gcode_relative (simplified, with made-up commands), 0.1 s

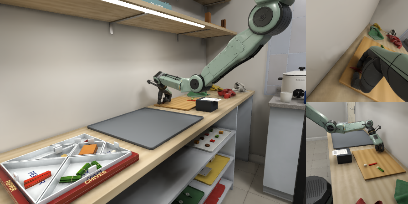R 800 -256 11, 24 1 -97, 4 -100 0, 11, tips 22 35 128, 24 77 130, 8 52 89, -13 48 80. Base. Camera -56 850 333, 64 -74 -21, -76 -64 -4

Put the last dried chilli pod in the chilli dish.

G91 G1 X0.0 Y0.0 Z0.0 A0.0 B0.0 C0.0 S9.9
M100 (thumb) 0.2 1.4 0.5
M100 (index) 0.1 -1.3 -0.3
